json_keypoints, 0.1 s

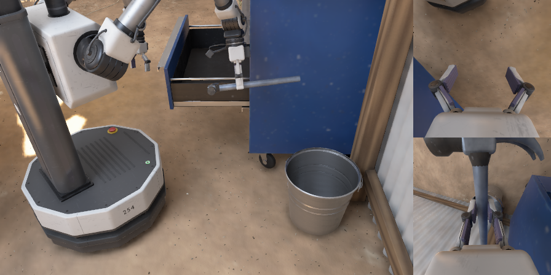R 479 -382 585, -19 -33 -92, 60 70 -37, 21. L 435 279 424, -19 -14 -97, -18 98 -10, 96. Camera -304 -1215 1237, 47 64 -61, 77 -64 -7
{"right": {"points": [501.6, -341.9, 695.5, 466.9, -396.4, 592.3, 491.8, -367.4, 576.8]}, "left": {"points": [458.9, 295.3, 540.8, 424.9, 335.3, 418.3, 446.0, 221.9, 430.3]}}

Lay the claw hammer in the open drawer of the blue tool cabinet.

{"right": {"points": [476.4, -309.9, 729.5, 437.4, -345.7, 621.4, 448.0, -330.2, 614.3]}, "left": {"points": [458.6, 295.3, 541.1, 424.8, 335.1, 418.5, 446.0, 221.7, 430.7]}}
